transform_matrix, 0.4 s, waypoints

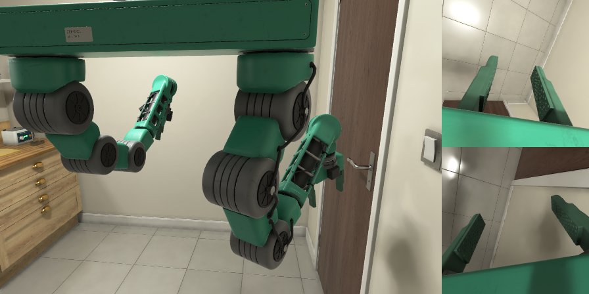R 328 -426 993, 29 -17 -94, 51 -80 31, 104. L 647 247 1107, 32 27 -91, 93 9 36, 50. Base. Camera -579 -219 1381, 96 14 -25, 15 -99 -1
right matrix: 0.808 0.511 0.292 0.328 0.570 -0.803 -0.172 -0.426 0.147 0.305 -0.941 0.993; gripper: 0.104
left matrix: -0.181 0.928 0.324 0.647 0.958 0.091 0.273 0.247 0.224 0.360 -0.906 1.107; gripper: 0.050
base: 0.000 0.000 0.000

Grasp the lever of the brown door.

right matrix: 0.808 0.511 0.292 0.328 0.570 -0.804 -0.171 -0.425 0.147 0.305 -0.941 0.992
left matrix: -0.181 0.928 0.325 0.648 0.958 0.091 0.273 0.248 0.224 0.360 -0.905 1.107
base: 0.010 0.024 -0.086
